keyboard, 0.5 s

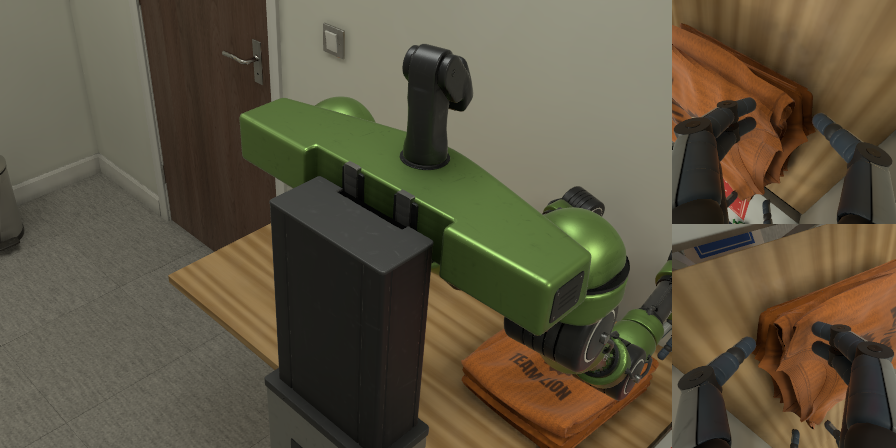R 680 1236 1266, -38 90 -22, -78 -44 -45, 61, tips 0 -40 146, 12 37 147, -12 38 146. L 520 1236 1453, -25 90 -36, 52 44 74, 61, tips 0 40 145, 12 -38 147, -12 -38 146. Base. Camera 2109, 0 58 82, 100 0 0

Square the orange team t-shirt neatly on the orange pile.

R> d10 r39 s1 i4 l7 x1 L> a3 r40 w12 i7 l5 x1
